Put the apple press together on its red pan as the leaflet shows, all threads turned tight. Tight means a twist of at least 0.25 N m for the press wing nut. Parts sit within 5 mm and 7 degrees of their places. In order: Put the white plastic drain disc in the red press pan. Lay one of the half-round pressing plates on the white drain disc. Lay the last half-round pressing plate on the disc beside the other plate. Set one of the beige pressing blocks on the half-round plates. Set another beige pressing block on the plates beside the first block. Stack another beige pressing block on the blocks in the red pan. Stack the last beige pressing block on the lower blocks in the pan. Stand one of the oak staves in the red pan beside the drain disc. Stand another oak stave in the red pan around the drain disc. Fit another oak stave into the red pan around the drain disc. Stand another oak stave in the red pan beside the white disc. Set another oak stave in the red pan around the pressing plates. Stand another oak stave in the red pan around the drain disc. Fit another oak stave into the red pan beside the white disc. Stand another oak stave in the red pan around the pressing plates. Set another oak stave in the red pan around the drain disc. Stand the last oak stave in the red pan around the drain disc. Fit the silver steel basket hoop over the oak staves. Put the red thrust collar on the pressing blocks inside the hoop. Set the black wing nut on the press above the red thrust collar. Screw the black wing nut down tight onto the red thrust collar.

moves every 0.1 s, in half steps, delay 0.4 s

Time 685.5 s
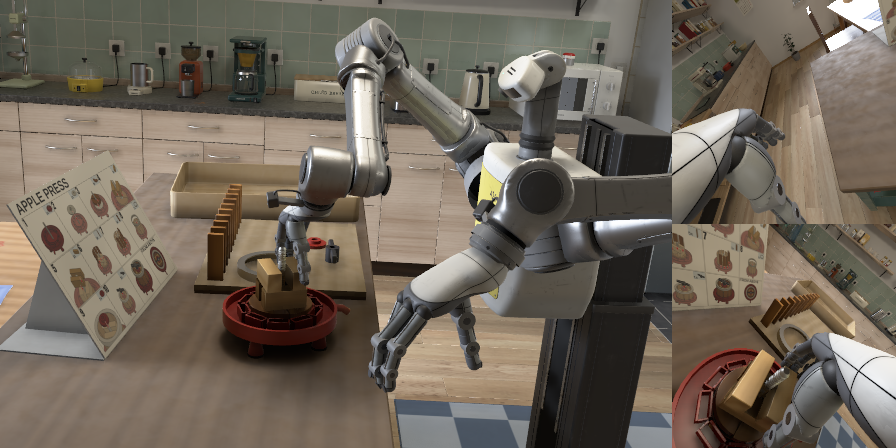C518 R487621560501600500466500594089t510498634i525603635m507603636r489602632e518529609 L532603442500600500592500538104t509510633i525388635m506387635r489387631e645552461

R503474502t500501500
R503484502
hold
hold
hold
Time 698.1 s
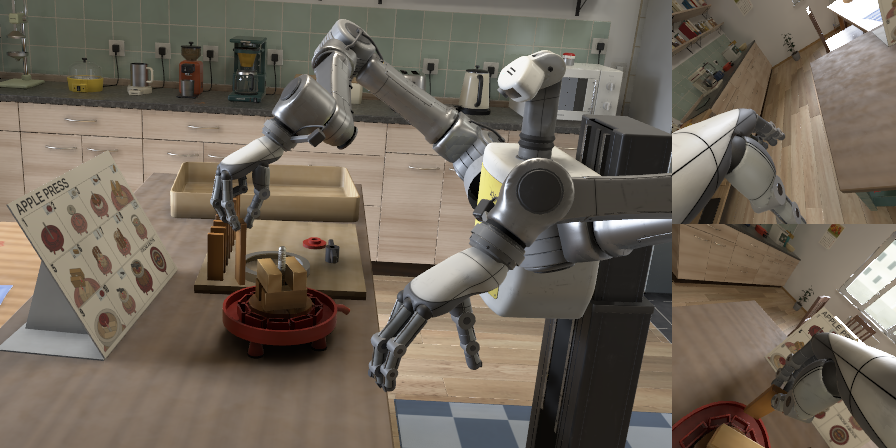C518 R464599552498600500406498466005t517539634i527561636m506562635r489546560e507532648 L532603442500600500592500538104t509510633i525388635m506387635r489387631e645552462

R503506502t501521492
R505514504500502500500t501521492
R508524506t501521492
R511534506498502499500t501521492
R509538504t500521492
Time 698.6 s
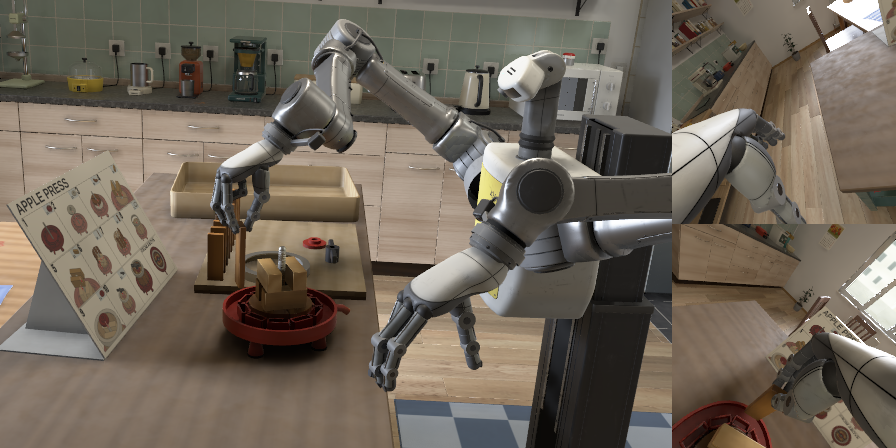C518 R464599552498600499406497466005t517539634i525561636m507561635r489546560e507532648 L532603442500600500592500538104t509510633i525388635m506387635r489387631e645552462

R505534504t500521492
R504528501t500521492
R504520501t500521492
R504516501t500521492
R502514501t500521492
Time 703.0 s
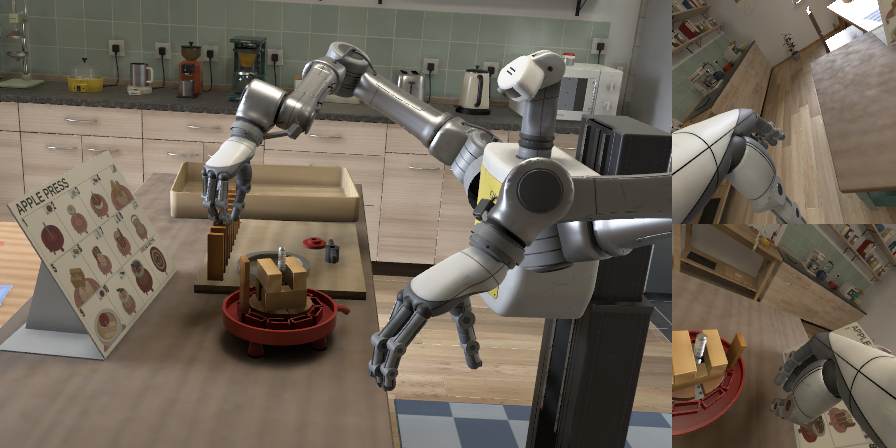C518 R454606585500600499451499413017t516534634i525567635m507567635r489543571e507549687 L532603443500600500592500538104t509510633i525388635m506387635r489387631e646552462

R480512557503462500500e488542506
R479514559503464500500e487536500
R481520553503470500500
R486528542502480501500
R491530526503490500500
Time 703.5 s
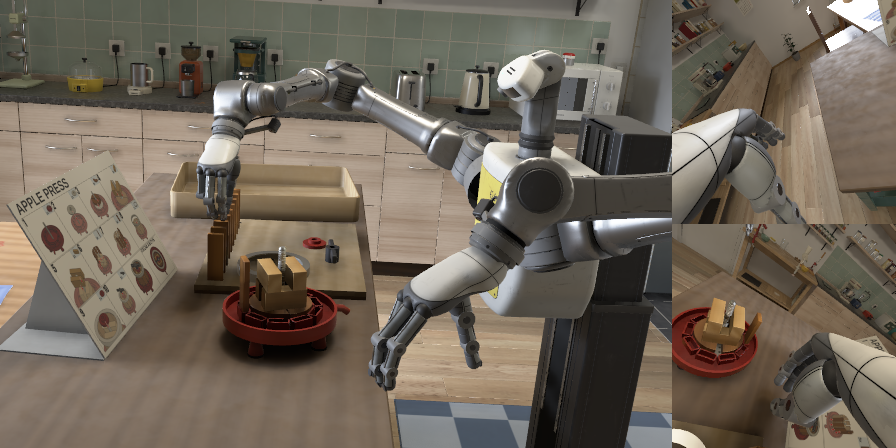C518 R448608600500600499484499401017t516534634i525567635m507567635r489543571e506559693 L532603443500600500592500538104t509510633i525388635m506387635r489387631e646552462

R497526510501496498500
R502518501
hold
R502502497502500501500
hold
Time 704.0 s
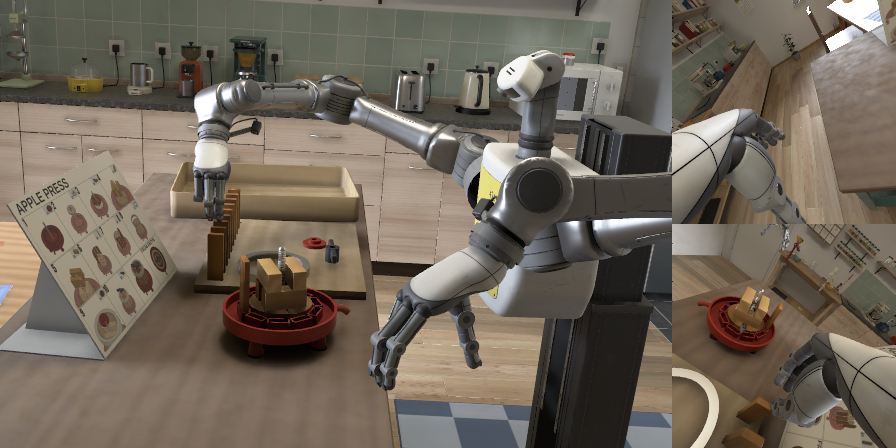C518 R444614611500600500503500400017t516534634i525567635m507567635r489543571e505566694 L532603443500600500592500538104t509510633i525388635m506387635r489387631e646552462

hold
R504510498t500498500i500502500m500502500
R504522498500502500500
R503534500
R501538498
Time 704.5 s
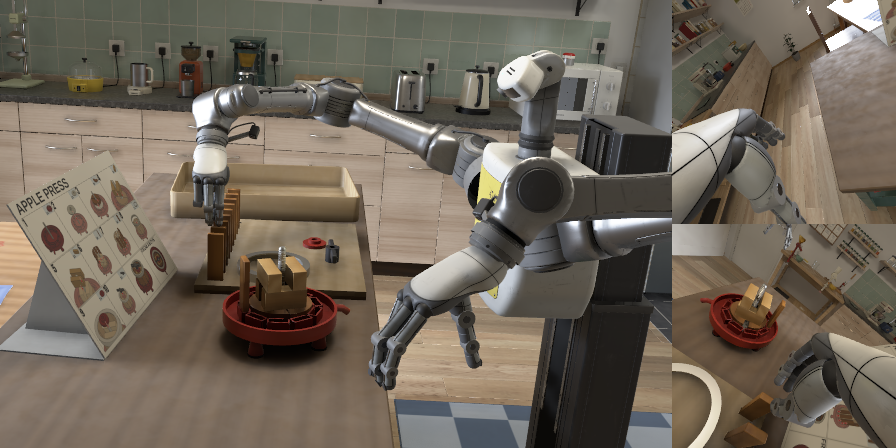C518 R444616611500600500504500400017t516534634i525567635m507567635r489543571e505567694 L532603443500600500592500538104t509510633i525388635m506387635r489387631e646552462

R501534498e497510498
R504524498
R504512498
hold
hold
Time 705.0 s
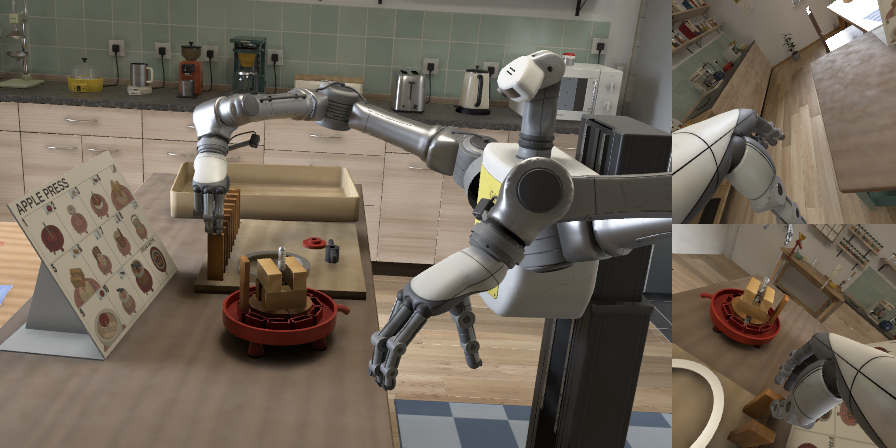C518 R444623611500600500503500400021t516532634i525569635m507569635r489543571e504570695 L532603443500600500592500538104t509510633i525388635m506387635r489387631e646552462

hold
Rt501504500i500498500m500497500
Rt501505500i500496500m500496500
Rm500495500
Rt501504500i500496500m500495500
Rt501504500i500496500m500495500
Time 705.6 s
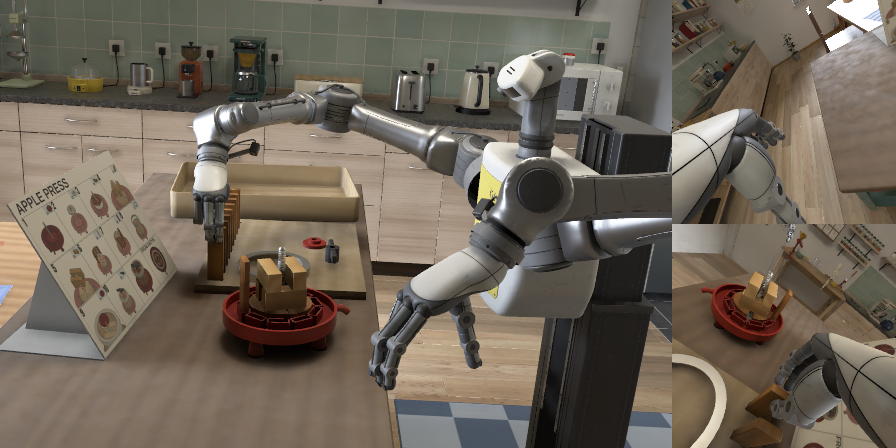C518 R444625611500600500503500400019t516533634i525569635m507569635r489543571e504570695 L532603443500600500592500538104t509510633i525388635m506387635r489387631e646552462

Ri500496500m500495500
Rt500499500i500495500m500501500
Rt500505499i500499500m500498499
Rt501514495i499496498m499494497r500501498
Rt502522492i499493497m499490496r500500497
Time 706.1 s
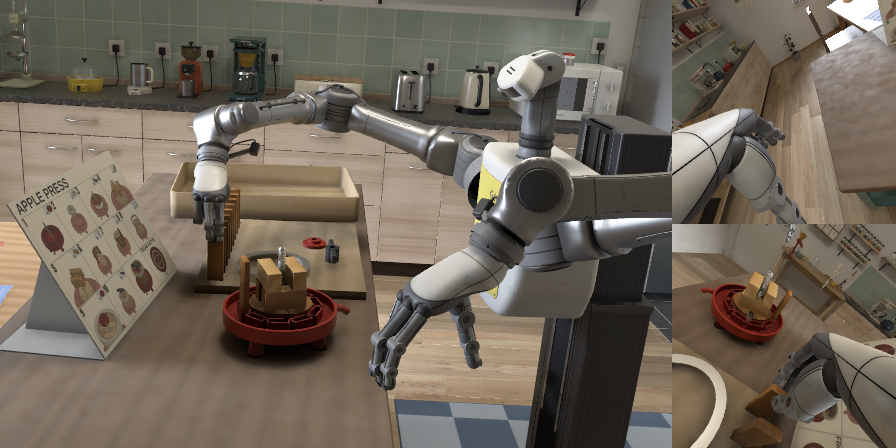C518 R444625611500600500503500400008t516538635i525563635m507562636r489543571e504570695 L532603443500600500592500538104t509510633i525388635m506387635r489387631e646552462

Rt502522492i498491496m499490495r500500497
Rt502520492i498490496m499489495r500500497
R504494498t502520492r500500497
R501482498t502520492r500500497
R502464497t502520492r500500497
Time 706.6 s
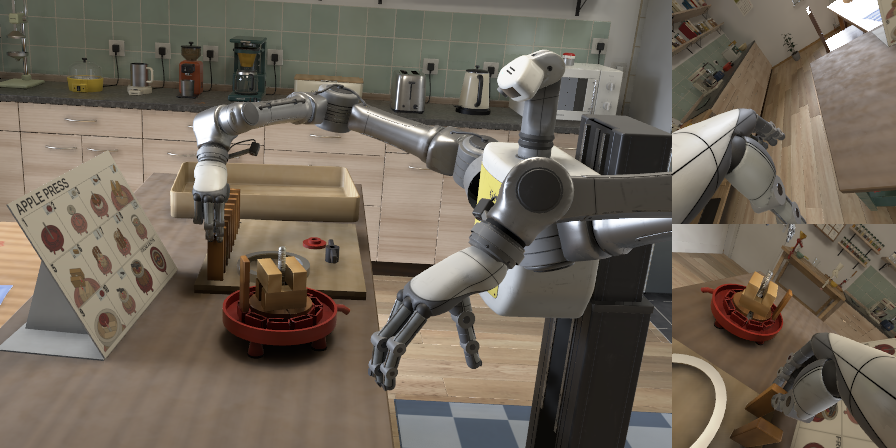C518 R444625611500600500503500400006t517540634i525562635m507562635r489543569e504570695 L532603443500600500592500538104t509510633i525388635m506387635r489387631e646552462

R502446497t502520492r500501497
R510434487t501520492r500501497e500462483
R517432473t501520492
R527436453t501520492r500501498
R534444438t501520492
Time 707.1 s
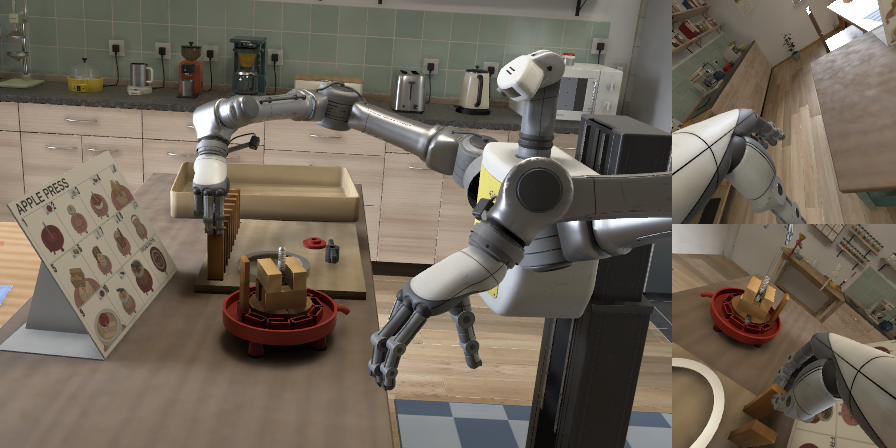C518 R444618611500600500503500400005t517540634i525562635m506561635r489544564e505568695 L532603443500600500592500538104t509510633i525388635m506387635r489387631e646552462

R540450425t501520492r500501499
R546450417t501520492r500501499e492462457
R550448412t501520492e494456451
R551446411t501520492
R551448411497500500500t501520492
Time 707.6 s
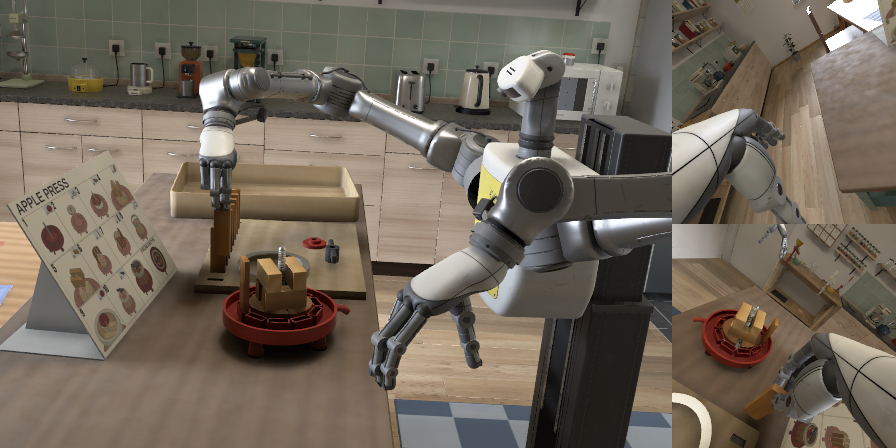C518 R450602599500600500503500400005t517540634i525562635m506561635r489546561e504558689 L532603443500600500592500538104t509510633i525388635m506387635r489387631e646552462

R549448410t501520492
R549448410t500520492e498460436
R551446411t500520492e501456431
R551448411t500520492e503460432
R550450412497500500500t500520492e504464431
